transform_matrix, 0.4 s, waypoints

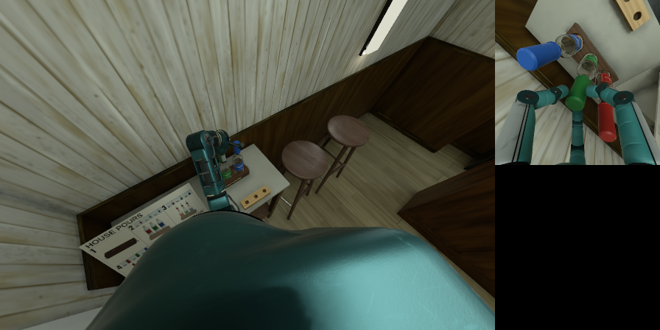R 546 -101 1084, 24 -4 -97, -45 88 -15, 33, tips 0 -25 152, 21 12 152, -22 13 152. Base. Camera 92 -28 1708, 47 -22 -85, -41 -91 0
matrix: -0.861 -0.449 0.239 0.546 -0.472 0.881 -0.043 -0.101 -0.191 -0.150 -0.970 1.084; gripper: 0.033; thumb: 0.000 -0.025 0.152; index: 0.021 0.012 0.152; middle: -0.022 0.013 0.152
base: 0.000 0.000 0.000

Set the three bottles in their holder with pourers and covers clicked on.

matrix: -0.861 -0.449 0.238 0.546 -0.472 0.881 -0.044 -0.101 -0.190 -0.150 -0.970 1.084; gripper: 0.047; thumb: 0.000 -0.032 0.152; index: 0.028 0.015 0.152; middle: -0.028 0.016 0.152
